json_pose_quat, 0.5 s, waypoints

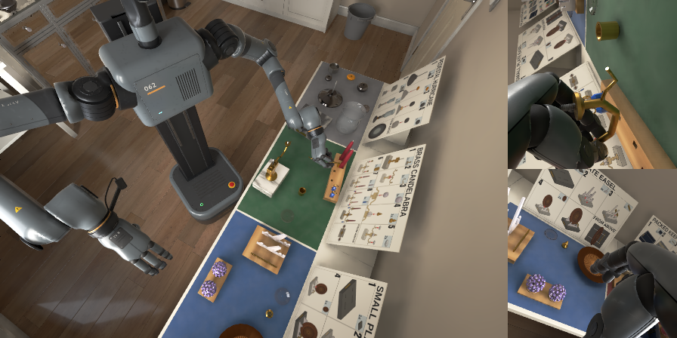R 503 -299 323, 0 0 -100, 97 26 0, 96, tips 17 -13 122, 29 106 123, 6 107 125, -18 107 121. L 548 413 86, 67 43 -60, -54 84 0, 3, tips 17 -34 123, 24 -53 125, 6 -53 124, -14 -43 56. Base. Camera 756 -137 996, -37 26 -89, 59 81 0
{"right": {"position": [0.503, -0.299, 0.323], "rotation": [0.001, -0.608, -0.794, -0.001], "gripper": 0.096, "thumb": [0.017, -0.013, 0.122], "index": [0.029, 0.106, 0.123], "middle": [0.006, 0.107, 0.125], "ring": [-0.018, 0.107, 0.121]}, "left": {"position": [0.548, 0.413, 0.086], "rotation": [0.428, -0.252, 0.859, 0.126], "gripper": 0.003, "thumb": [0.017, -0.034, 0.123], "index": [0.024, -0.053, 0.125], "middle": [0.006, -0.053, 0.124], "ring": [-0.014, -0.043, 0.056]}, "base": [0.000, 0.000, 0.000]}

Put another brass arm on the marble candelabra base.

{"right": {"index": [0.029, 0.106, 0.124]}, "left": {"position": [0.471, 0.394, 0.199], "gripper": 0.000, "thumb": [0.019, -0.050, 0.118], "index": [0.023, -0.041, 0.120], "middle": [0.006, -0.048, 0.122], "ring": [-0.013, -0.042, 0.057]}}
